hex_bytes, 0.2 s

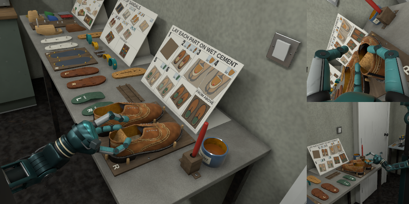R -49 507 548, 84 14 52, -11 99 -7, 56, tips 0 -36 152, 31 18 152, -32 18 152. Base. Camera 1521, 5 59 81, 100 -9 0

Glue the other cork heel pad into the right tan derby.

800800800800800800B4880078B80586A83B820798834824800800800
